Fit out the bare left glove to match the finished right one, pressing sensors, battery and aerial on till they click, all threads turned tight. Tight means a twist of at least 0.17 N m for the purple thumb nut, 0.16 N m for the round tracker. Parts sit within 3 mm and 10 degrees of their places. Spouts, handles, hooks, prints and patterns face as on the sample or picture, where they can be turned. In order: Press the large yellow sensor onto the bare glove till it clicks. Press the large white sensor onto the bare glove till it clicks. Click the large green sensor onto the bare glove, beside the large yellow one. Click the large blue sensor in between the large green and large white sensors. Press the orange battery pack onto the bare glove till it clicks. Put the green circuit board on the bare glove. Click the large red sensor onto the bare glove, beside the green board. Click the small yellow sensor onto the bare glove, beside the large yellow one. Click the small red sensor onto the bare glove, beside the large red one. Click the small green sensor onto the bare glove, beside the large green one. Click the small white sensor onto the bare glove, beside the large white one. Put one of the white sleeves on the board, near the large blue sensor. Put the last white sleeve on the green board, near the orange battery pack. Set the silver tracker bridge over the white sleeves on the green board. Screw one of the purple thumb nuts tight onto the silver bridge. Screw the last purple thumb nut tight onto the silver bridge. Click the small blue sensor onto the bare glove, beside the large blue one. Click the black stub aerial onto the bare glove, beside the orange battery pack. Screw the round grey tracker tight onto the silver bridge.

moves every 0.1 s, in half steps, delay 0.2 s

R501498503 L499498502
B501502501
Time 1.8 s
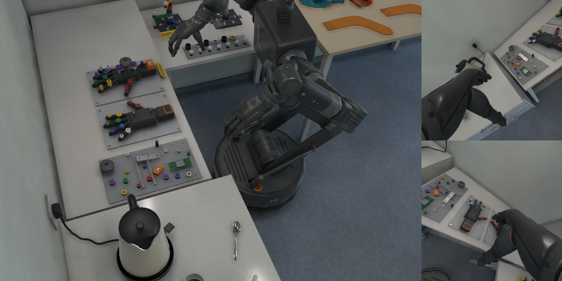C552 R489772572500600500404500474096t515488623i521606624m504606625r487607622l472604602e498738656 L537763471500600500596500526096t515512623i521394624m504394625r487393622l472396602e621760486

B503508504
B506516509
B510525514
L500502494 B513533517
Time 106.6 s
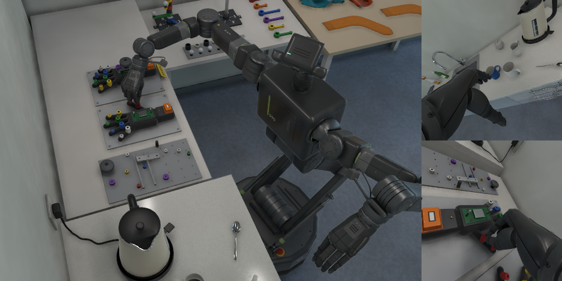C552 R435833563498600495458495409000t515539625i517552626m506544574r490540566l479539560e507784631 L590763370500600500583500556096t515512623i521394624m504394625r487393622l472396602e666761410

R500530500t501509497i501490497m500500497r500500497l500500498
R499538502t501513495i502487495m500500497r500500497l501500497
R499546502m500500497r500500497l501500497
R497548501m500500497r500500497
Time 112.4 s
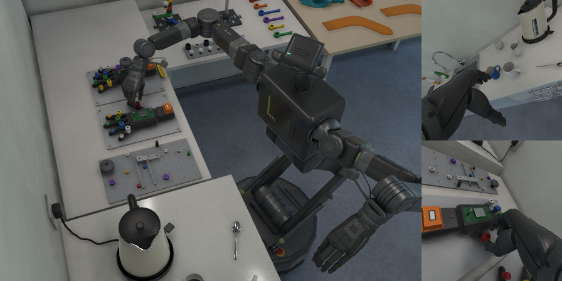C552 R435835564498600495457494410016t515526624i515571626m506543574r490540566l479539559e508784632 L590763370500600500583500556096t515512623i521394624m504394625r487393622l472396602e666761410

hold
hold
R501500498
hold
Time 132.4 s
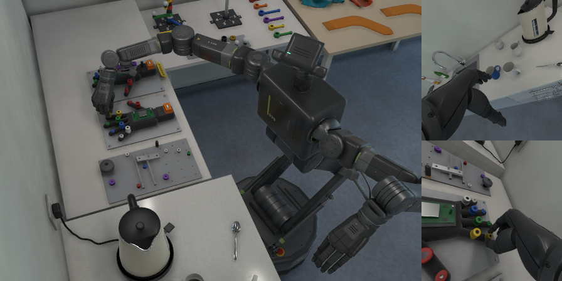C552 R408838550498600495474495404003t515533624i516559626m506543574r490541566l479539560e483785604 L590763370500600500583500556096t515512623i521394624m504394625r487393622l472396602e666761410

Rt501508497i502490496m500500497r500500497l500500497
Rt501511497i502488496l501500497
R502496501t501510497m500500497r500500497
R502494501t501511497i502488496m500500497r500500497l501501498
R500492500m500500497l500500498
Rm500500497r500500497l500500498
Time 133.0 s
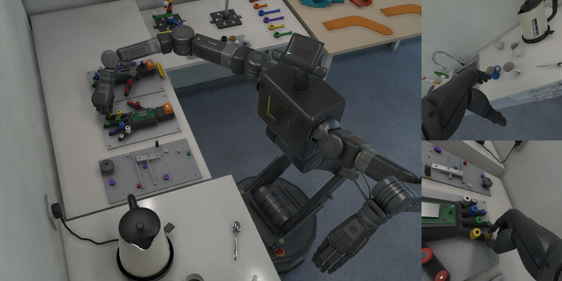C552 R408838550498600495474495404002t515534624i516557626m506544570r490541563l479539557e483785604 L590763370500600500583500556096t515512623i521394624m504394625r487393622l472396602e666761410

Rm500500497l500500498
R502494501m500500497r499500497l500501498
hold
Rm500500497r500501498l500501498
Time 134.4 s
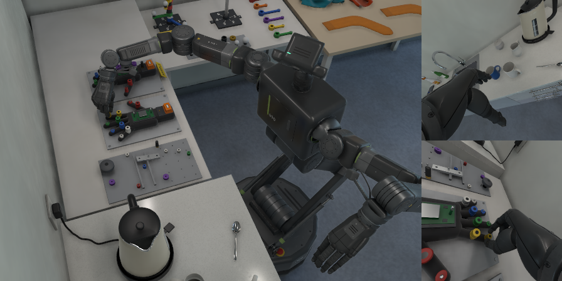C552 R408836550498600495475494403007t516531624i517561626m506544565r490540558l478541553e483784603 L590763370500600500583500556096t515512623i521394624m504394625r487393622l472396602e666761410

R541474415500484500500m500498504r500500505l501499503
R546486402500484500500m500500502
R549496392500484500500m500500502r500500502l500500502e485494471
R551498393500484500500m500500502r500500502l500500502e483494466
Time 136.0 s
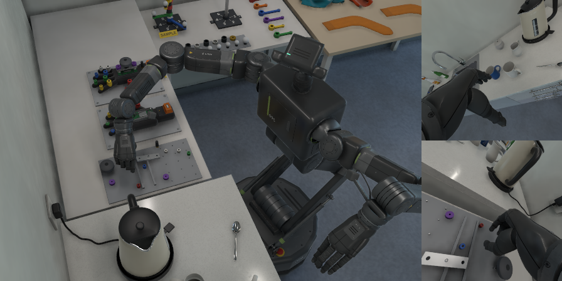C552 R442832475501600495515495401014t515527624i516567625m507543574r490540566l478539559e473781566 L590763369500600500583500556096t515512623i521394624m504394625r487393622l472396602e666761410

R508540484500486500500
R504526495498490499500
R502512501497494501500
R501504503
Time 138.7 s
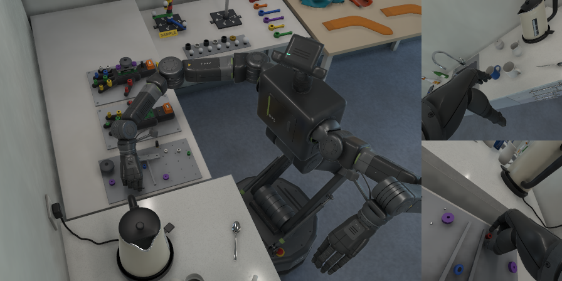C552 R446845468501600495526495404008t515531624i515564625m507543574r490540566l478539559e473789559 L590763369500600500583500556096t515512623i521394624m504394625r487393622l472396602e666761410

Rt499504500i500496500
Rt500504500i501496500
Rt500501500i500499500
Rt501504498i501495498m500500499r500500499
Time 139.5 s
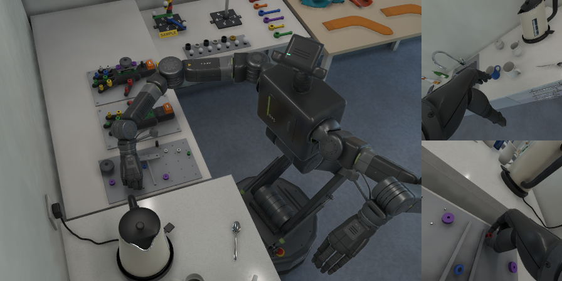C552 R446845468501600495526495404001t515535624i516559625m507544572r490540564l479539558e473789560 L590763369500600500583500556096t515512623i521394624m504394625r487393622l472396602e666761410

R499444515500508500500m500500497r500500497l501500498e499464521
R496426528500510500500m500500497r500500497l500500498e500456534
R490422556500512500500e501456558
R485426580500512500500m500500497r500501497l500500498
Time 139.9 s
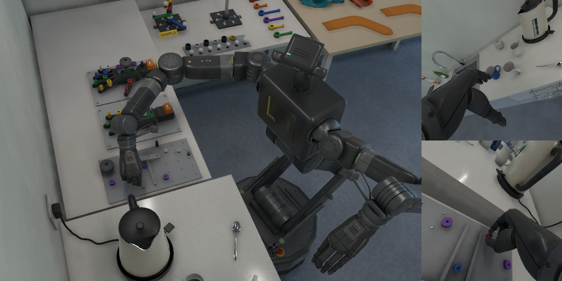C552 R445836470501600495522495402001t515536624i516560625m507544568r490540560l479540555e473783563 L590763369500600500583500556096t515512623i521394624m504394625r487393622l472396602e666761410

R483448601500514500500
R482462609500512500500m500500497l500501498
R480478614500512500500
R480486614501512498500m500501498r500501499e527498593
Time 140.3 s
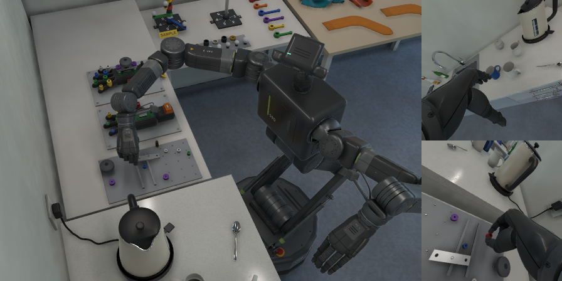C552 R442824487500600495513495401001t515536624i516560625m507544565r490540558l479540553e475778580 L590763369500600500583500556096t515512623i521394624m504394625r487393622l472396602e666761410

R479494616501514498500e528498585
R478496614501512498500r499501499l500501499e535500584
R478498614500512500500
R480500614500512500500
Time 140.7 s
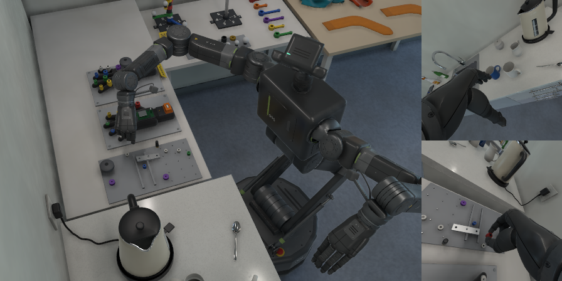C552 R438822510500600495504495400001t515536624i516560625m507545563r490541557l478541552e480778598 L590763369500600500583500556096t515512623i521394624m504394625r487393622l472396602e666761410

R479500616500512500500r500502499
R478500616500512500500
R478500614501512498500
R478500614501514498500
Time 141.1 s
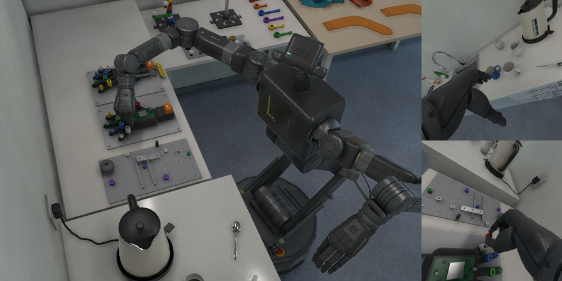C552 R434823532499600494496494400001t515536624i516560625m507545563r490543556l478542551e488780612 L590763370500600500583500556096t515512623i521394624m504394625r487393622l472396602e666761410

R478502614500514500500
R480508610502512501500
R482520604502512501500
R482532592502512501500
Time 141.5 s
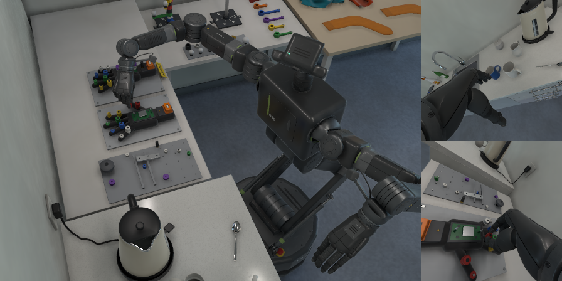C552 R430823555499600494487494401001t515536624i516560625m507545563r490543556l478542551e495782621 L590763370500600500583500556096t515512623i521394624m504394625r487393622l472396602e666761410

R488544566501512498500
R491548540501512498500
R495540518500512500500
R498528506
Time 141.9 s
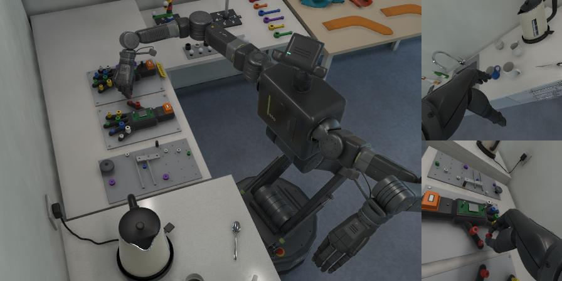C552 R427831569500600495479495402001t515536624i516560625m507545563r490543556l478542551e500783625 L590763370500600500583500556096t515512623i521394624m504394625r487393622l472396602e666761410

R500514500500506500500
hold
hold
hold
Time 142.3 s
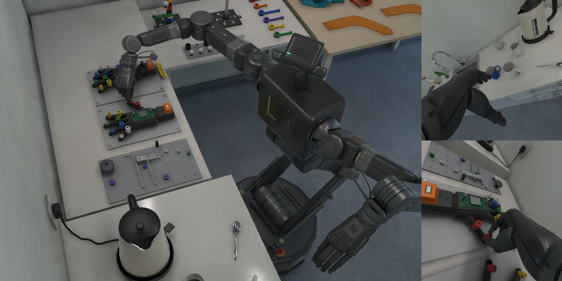C552 R427835570499600495474495404001t515536624i516560625m507545563r490543556l478542551e501784626 L590763370500600500583500556096t515512623i521394624m504394625r487393622l472396602e666761410

hold
R501498498
R500500496
R500500496
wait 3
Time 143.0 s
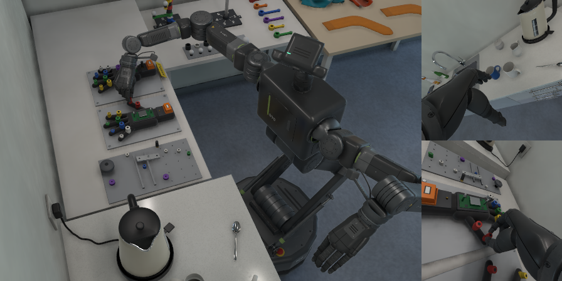C552 R427835569499600495474495404001t515536624i516560625m507545563r490543556l478542551e501784626 L590763370500600500583500556096t515512623i521394624m504394625r487393622l472396602e666761410

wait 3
R502500501
R501502503
R501504503
R499506502
R500510500
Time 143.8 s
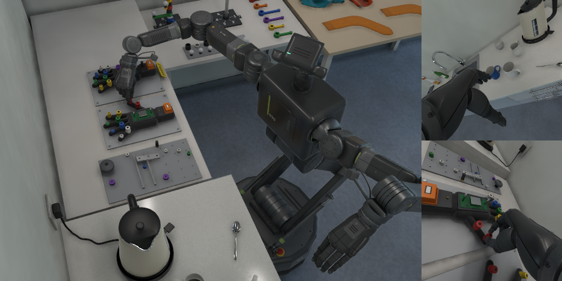C552 R427836570499600495474495404001t515536624i516560625m507545563r490543556l478542551e501784626 L590763370500600500583500556096t515512623i521394624m504394625r487393622l472396602e666761410

R500510500
R501508498
hold
hold
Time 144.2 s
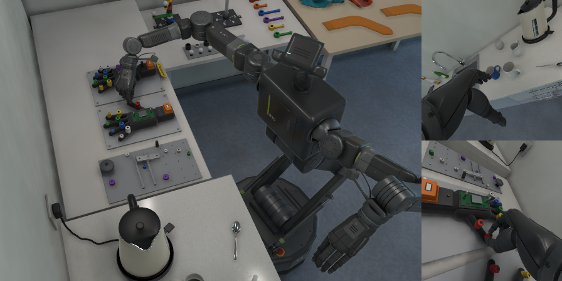C552 R427838570499600495474495404001t515536624i516560625m507545563r490543556l478542551e501784626 L590763370500600500583500556096t515512623i521394624m504394625r487393622l472396602e666761410

hold
R498498499t502505499i501495499
R498496499t501500500i500499500
R498494499t500499500i500501500
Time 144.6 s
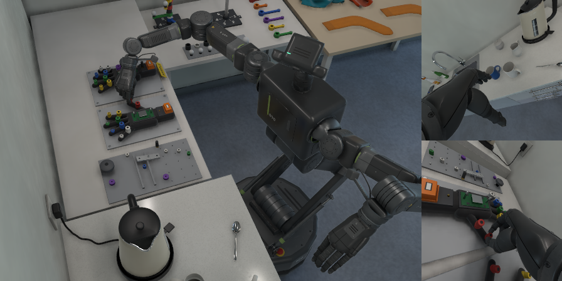C552 R427838570499600495474495404002t515536624i516560625m507545563r490543556l478542551e501784626 L590763370500600500583500556096t515512623i521394624m504394625r487393622l472396602e666761410

R499490497t500499500i500501500
R497486497t500499500i500502500
R497484497
R497488497
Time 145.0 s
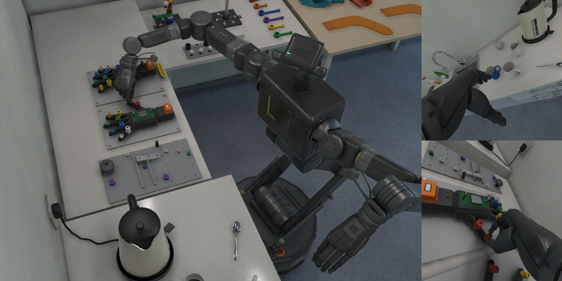C552 R427836570499600495474495404005t515534624i516562625m507545563r490543556l478542551e501784626 L590763370500600500583500556096t515512623i521394624m504394625r487393622l472396602e666761410

Rt500497500m500498503r500498504l501498502
Rt500496500m500497505l501497503
Ri500501500m499499507r500498507l501499505
Rl500500504
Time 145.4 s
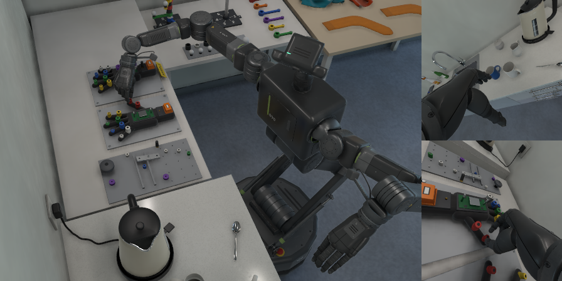C552 R427835569499600495474495404007t515531624i516563625m507543566r490541559l479540553e500784626 L590763370500600500583500556096t515512623i521394624m504394625r487393622l472396602e666761410

Rt500504500i500497500m499501506r500499506l500500505
hold
Ri500496500m500501503r500500502
Rt500504500i500496500
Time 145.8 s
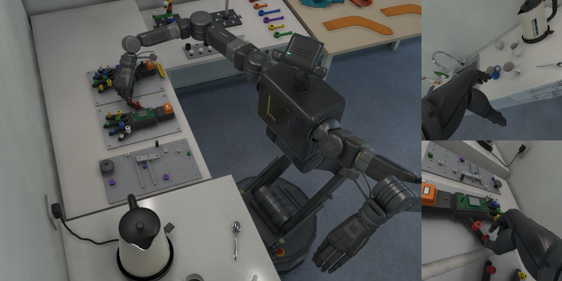C552 R427835569499600495474495404004t515533624i516561625m506543573r490540566l478539559e500784626 L590763370500600500583500556096t515512623i521394624m504394625r487393622l472396602e666761410

Ri500496500
Rt500503500i500496500
Rt500503500i501496500
Rt500503500i501496500
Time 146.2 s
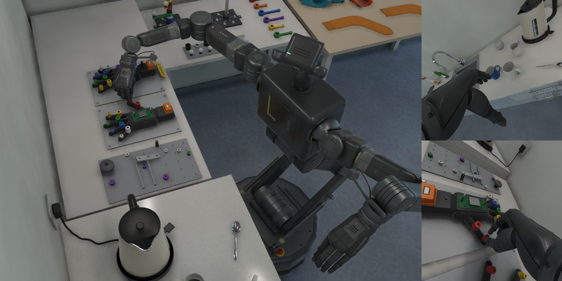C552 R427835569499600495474495404000t515537624i516557625m506544574r490540566l478539559e500784626 L590763370500600500583500556096t515512623i521394624m504394625r487393622l472396602e666761410

Rt500504500i501496500
Rt500504500i500496500
R500504500t500504500
R500510500t500505498i500495498m500500499
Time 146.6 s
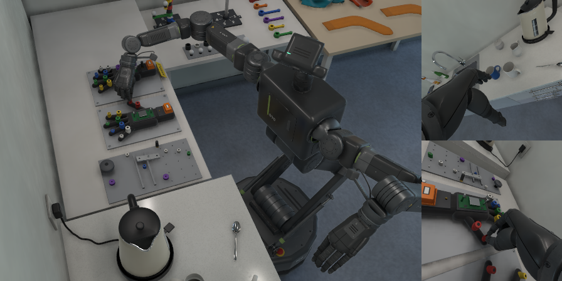C552 R427835569499600495474495404000t515540625i517553626m506544574r490540566l478539559e500784626 L590763370500600500583500556096t515512623i521394624m504394625r487393622l472396602e666761410

R500520500t501510497i502489497m500500497r500500497l501500498
R500530500t501513495i502486495
R500538500m500500497r500500497l501500497
R498542499m500500497r500500497
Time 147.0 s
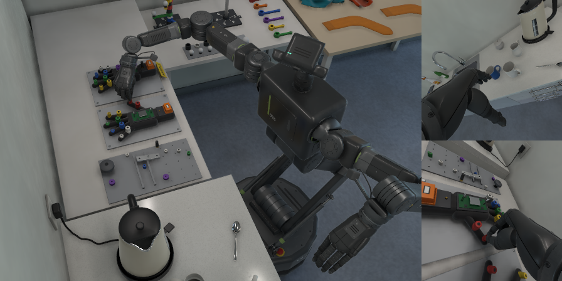C552 R427835569498600494474494404000t514541624i517551626m506544572r490540564l479539558e501784626 L591763370500600500583500556096t515512623i521394624m504394625r487393622l472396602e666761410

R496546499t502512496m500500497r500500497l501500498
R496546499503498497500m500500497r500500497l500500498
Rm500500497r500500497l500500498
R491506501501500498500m500500497l500501498 L489498500
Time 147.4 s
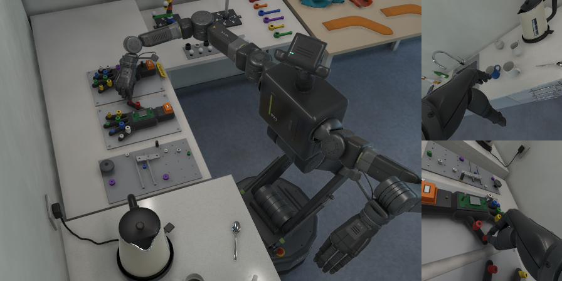C552 R427835570497600494473493404000t514541624i517551625m506544568r490540561l479539555e500784626 L591763370500600500583500555096t515512623i521394624m504394625r487393622l472396602e665761410

Rm500500497r500501497l500501498
Rm500500497l500501498
Rt501514496m500501498
Rr499501499l500501499
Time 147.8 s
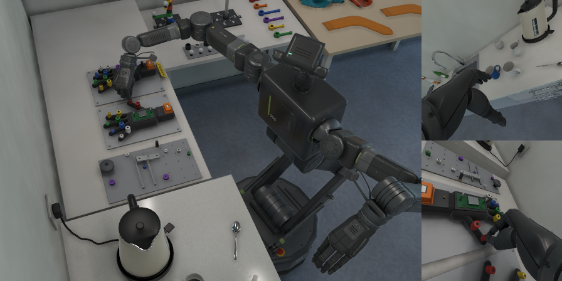C552 R426835569498600494473494404000t516540624i517550625m506544564r490541557l479540552e500784626 L590763369500600500583500556096t515512623i521394624m504394625r487393622l472396602e665761410

R502506501
Rt500506499i500497499r500502499
R499504502t501504499i501499500m500499503r500501502l501500502
Rm500499506r500499505l501499504
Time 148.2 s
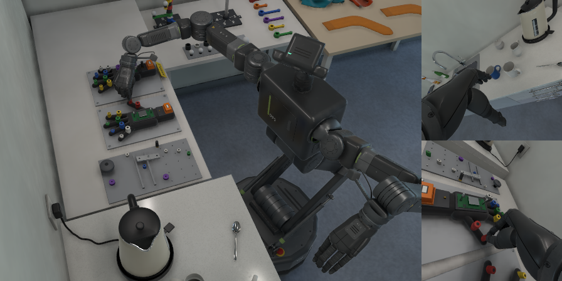C552 R426835569498600494473494404000t514541625i517551625m506545563r490542556l478541551e501784626 L590763370500600500583500556096t515512623i521394624m504394625r487393622l472396602e666761410

Rt501508497i501492497
Rt501511496i501488496m500500501r500500501l500500501
Rt501513496i502487495m500500498r500501498l500500498
Ri502486495m500500497
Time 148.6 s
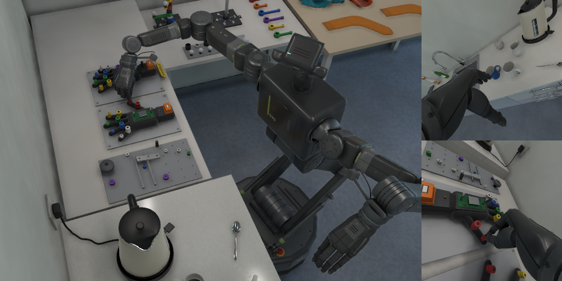C552 R426835570498600494473494404000t515542624i516552626m506544568r490541560l479541555e501784626 L590763370500600500583500556096t515512623i521394624m504394625r487393622l472396602e666761410

Rt501511496i502488495m500500497r500501497l500501498
Rt502509497i502490497m500501498
R501504498501498498500r500500499
R503502499t502512496i502487495
Rt501510497i501488496
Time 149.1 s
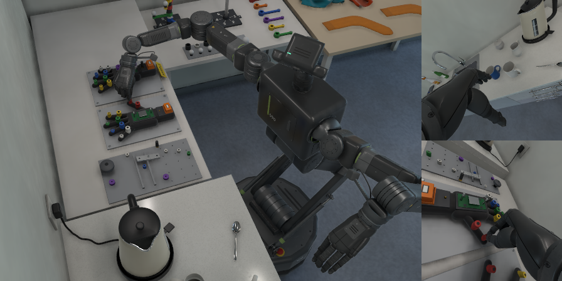C552 R426835570498600494474494404000t514543625i517552626m506545564r490542557l478541552e501784626 L590763370500600500583500556096t515512623i521394624m504394625r487393622l472396602e666761410

hold
R501504498i502489496
Rt502509497i501491497
Rm500500501r500500501l501499501
Ri502490497
Rt503508497
R501502498t502503498i501496498m500499503r500500502l500500502
Rt502494500i499506500m500499505r500498503l500499504
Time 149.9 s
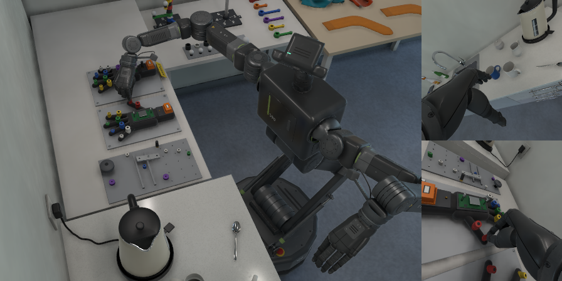C552 R427835569498600494474494404000t513542625i517551626m506545565r490542558l479541553e501784626 L590763370500600500583500556096t515512623i521394624m504394625r487393622l472396602e666761410

Rt502489500i498513500m500500506r500498504l500499503
Rt502489500i498514500m500500506r500498504
Rt501490500i499509499l500500502
Rt500496500r500500502
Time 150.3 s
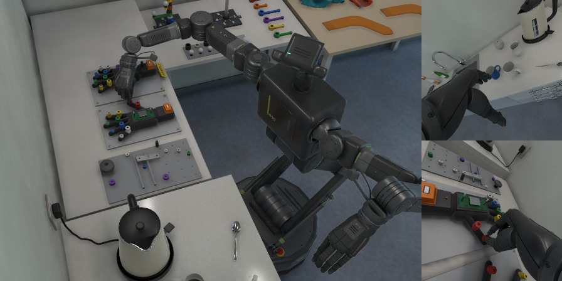C552 R427835569499600494474494404005t515533624i516560626m506544572r490540563l478540557e501784626 L590763370500600500583500556096t515512623i521394624m504394625r487393622l472396602e666761410

Rr500500502
Rt500501500l500500501
R500502500r500501501
R500506500l501500501
R500512500
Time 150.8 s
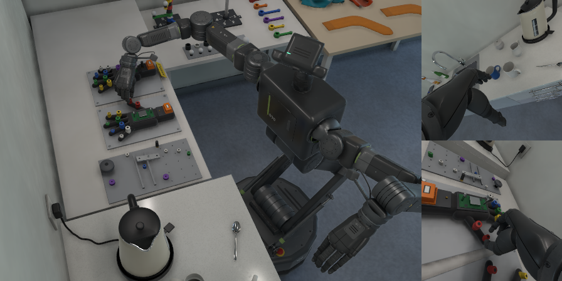C552 R427835569499600494474494404010t515529624i515564626m506544574r490540566l478539559e501784626 L590763370500600500583500556096t515512623i521394624m504394625r487393622l472396602e666761410

R501514498
hold
hold
hold
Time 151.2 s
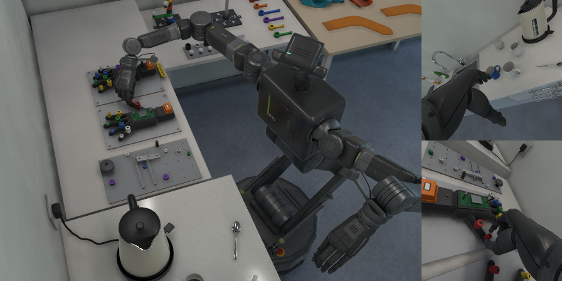C552 R427838569499600494474494404010t515529624i515564626m506544574r490540566l479540559e501784626 L590763370500600500583500556096t515512623i521394624m504394625r487393622l472396602e666761410

Rt500502500i500497500
Rt499505500i500495500
Ri500495500
Rt500504500i501494500
Rt500499500i501494500
Rt500503499i500496499
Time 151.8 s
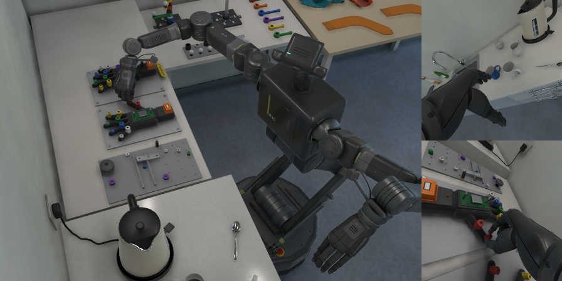C552 R427838569499600494474494404004t515533625i516559626m506544574r490540566l479540559e501784626 L590763370500600500583500556096t515512623i521394624m504394625r487393622l472396602e666761410

Rt501508498i501493497m500500498r500500498l500500499
Rt501513496i502490495m500500497r500500497l500500497
Rt501513496m500500497
R500496500i502489496m500500497r500500497l501500498
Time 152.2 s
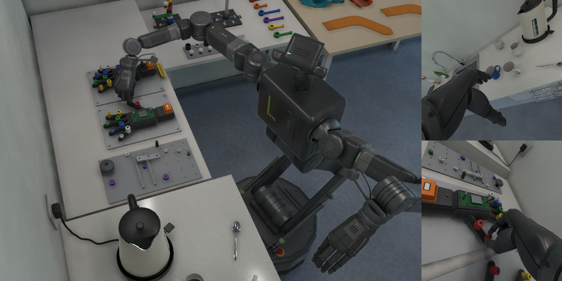C552 R427838569499600494474494404003t515533624i516557626m506544573r490540565l479540559e501784626 L590763370500600500583500556096t515512623i521394624m504394625r487393622l472396602e666761410

R500494500m500500497r500500497l501501498
Rm500500497l500500498
R498494499m500500497r500500497l500500498
hold
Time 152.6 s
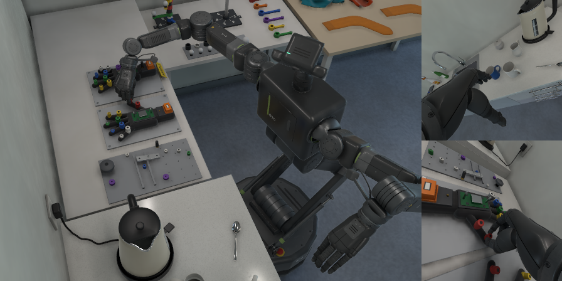C552 R427838569499600494474494404002t515534624i516558625m506544569r491540561l479540555e501784626 L590763370500600500583500556096t515512623i521394624m504394625r487393622l472396602e666761410

Rm500500497r500501497l500501498
hold
Rm500500497r499501498l500501498
hold
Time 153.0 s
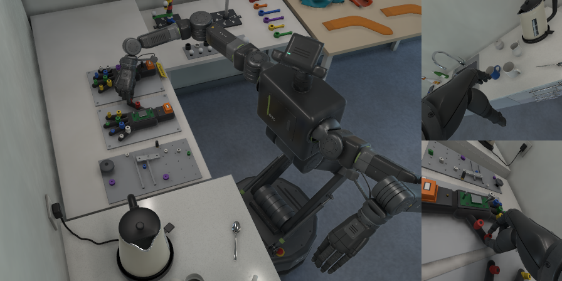C552 R427838569499600494474494404002t515534624i516558625m506544566r491541558l479541553e501784626 L590763370500600500583500556096t515512623i521394624m504394625r487393622l472396602e666761410

R501496498t500506498i500494498m500500499
R501500498t499500500i500501500m500500501r501500501l500500501
Rt500499500
R500498500t500499500i500502500
R500490500t500498500i500502500m500500501
R500478500t500498500i500503500
R510458491t500495500i499507500m500500502r499499502l501498502
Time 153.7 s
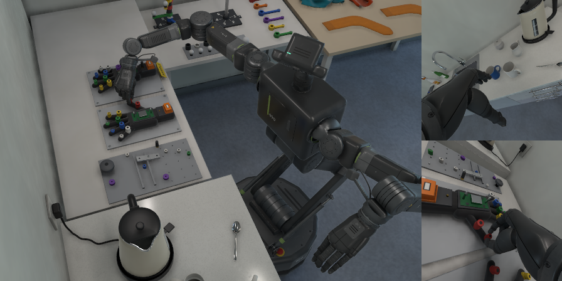C552 R427837569499600494474494404005t515532624i516559625m506544565r491541558l478541552e501784626 L590763370500600500583500556096t515512623i521394624m504394625r487393622l472396602e666761410

R527440474500502500500t500496500m500500502r500498503l500498503
R548438452m500498505r499499506l500499502
R569454432500502500500l500500502
R582474420501502498500m500499504
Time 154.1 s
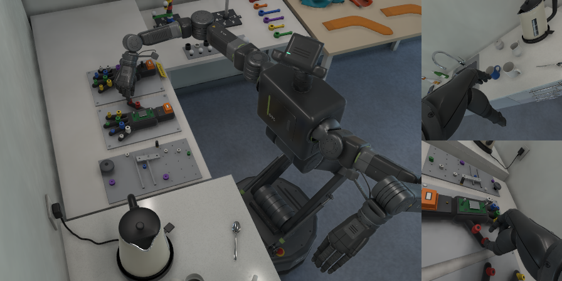C552 R430829566498600494473494404013t515527624i516566625m506544567r491540561l478539555e503783628 L590763370500600500583500556096t515512623i521394624m504394625r487393622l472396602e666761410

R586488413501504498500r500500502l500500502
R586496415m500500502r500500502
R586500413500502500500m500501502l500500502
R586500415498502499500
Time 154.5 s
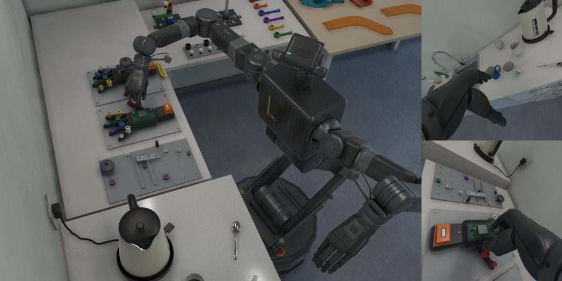C552 R446824551499600495471495404013t515527624i515567626m506542572r490540565l478539557e506783630 L590763370500600500583500556096t515512623i521394624m504394625r487393622l472396602e666761410

R586498413498502499500l501500502
R586498415498502499500m500501501
R586500415500502500500
R586508413501504498500e454496463
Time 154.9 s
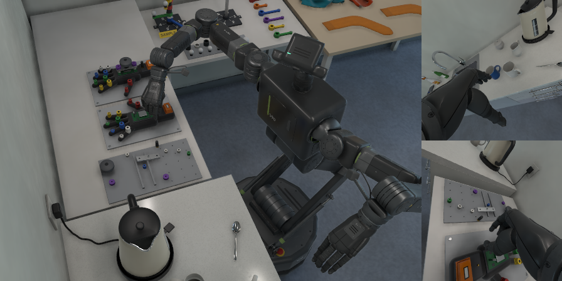C552 R463824534498600495470494405014t515527624i515567626m507543573r490540566l479539559e503783628 L590763370500600500583500556096t515512623i521394624m504394625r487393622l472396602e666761410

R583514416e447494448
R580528419498504499500e445498441
R572544429
R555554446
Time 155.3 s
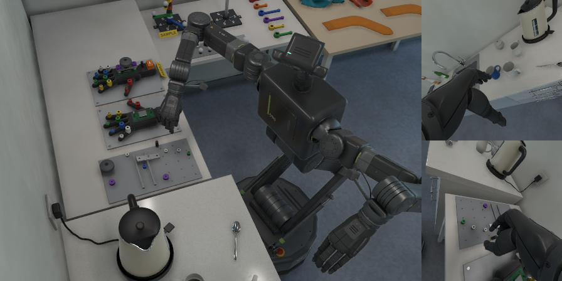C552 R480826517498600495469495405014t515527624i515567626m507544574r490540566l479539559e493783619 L590763370500600500583500556096t515512623i521394624m504394625r487393622l472396602e666761410

R537560465499502497500
R517554483
R507542494500502500500
R500524500
